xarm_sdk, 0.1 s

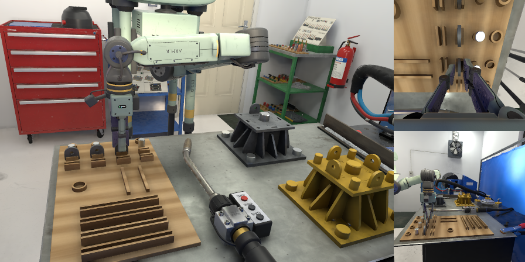R 527 -219 60, 0 0 -100, -100 1 0, 18. Base. Camera 1265 -314 432, -84 36 -40, 36 93 8
arm.set_servo_cartesian([527.4, -218.8, 60.2, -180.0, 0.0, -90.5])
arm.set_gripper_position(129)
base.move(0.0, 0.0, 0.0)

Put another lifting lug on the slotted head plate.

arm.set_servo_cartesian([527.4, -218.8, 56.2, -179.9, -0.1, -90.5])
arm.set_gripper_position(0)
